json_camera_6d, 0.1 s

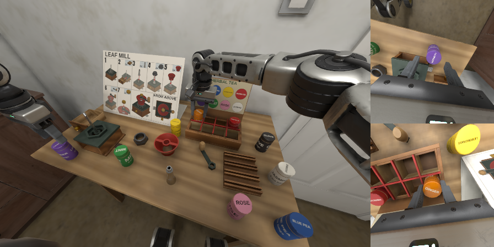R 59 -44 534, 0 74 68, -95 -21 22, 40. L -429 44 401, 0 73 68, -95 -20 22, 62. Base. Head 9 43. Camera 414, 0 -73 -68
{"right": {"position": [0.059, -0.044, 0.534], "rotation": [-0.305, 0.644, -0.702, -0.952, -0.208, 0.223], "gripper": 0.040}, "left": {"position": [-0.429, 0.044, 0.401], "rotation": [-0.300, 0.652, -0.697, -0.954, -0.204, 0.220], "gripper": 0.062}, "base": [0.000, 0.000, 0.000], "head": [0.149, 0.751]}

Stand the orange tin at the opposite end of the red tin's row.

{"right": {"position": [0.059, -0.039, 0.539], "rotation": [-0.305, 0.645, -0.701, -0.952, -0.208, 0.223], "gripper": 0.031}, "left": {"position": [-0.429, 0.044, 0.401], "rotation": [-0.300, 0.652, -0.697, -0.954, -0.204, 0.220], "gripper": 0.062}, "base": [0.000, 0.000, 0.000], "head": [0.152, 0.750]}
